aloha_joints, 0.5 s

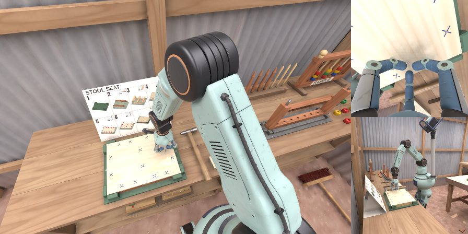R joints -17 39 113 -5 23 82, 422 136 844, 0 0 -100, 49 -87 0, 14, tips 0 -15 133, 13 8 133, -13 7 133. Torso joints 308. Base. Head -16 51. Camera 43 189 1555, 61 -18 -78, -28 -96 0
[-0.302, 0.681, 1.973, -0.079, 0.403, 1.430, 0.10, 0.000, -0.015, 0.133, 0.013, 0.008, 0.133, -0.013, 0.007, 0.133, 0.308, 0.000, 0.000, 0.000, -0.284, 0.887]

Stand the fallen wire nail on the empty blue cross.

[-0.304, 0.708, 1.973, -0.085, 0.375, 1.438, 0.10, 0.000, -0.015, 0.133, 0.013, 0.008, 0.132, -0.013, 0.007, 0.132, 0.308, 0.000, 0.000, 0.000, -0.283, 0.887]
